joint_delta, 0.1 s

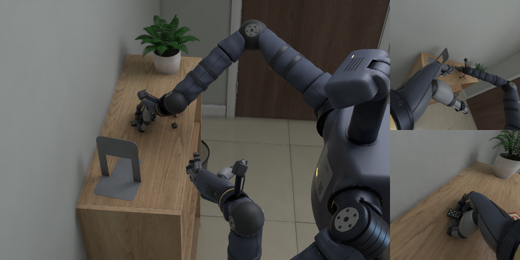R joints -63 143 39 91 58 -58 152, 686 -328 -2, 51 17 -85, 31 -95 0, 16, tips 17 25 106, 17 69 107, 6 44 74, -10 40 66, -22 39 60. L joints 45 19 7 134 82 -97 90, 396 88 262, -19 -95 -23, -98 17 11, 96, tips 15 12 123, 21 -106 124, 4 -106 125, -13 -107 122, -28 -104 102. Torso joints 751. Camera 376 990 1150, 6 -75 -66, -100 -9 0

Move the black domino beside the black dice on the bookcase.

R499500500499500501500496t500501500i500495500m500500500r500500500l500500500
